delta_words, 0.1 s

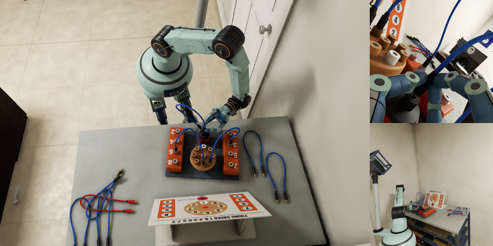R 89 1087 585, -74 -6 -67, -65 -15 74, 6, tips 0 -14 145, 6 7 144, -4 7 142. Base. Camera 1213, 0 87 49, 100 0 0

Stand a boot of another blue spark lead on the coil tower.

R right 0 tipaway 0 open 14t500524485i474481476m522483480 B500500500
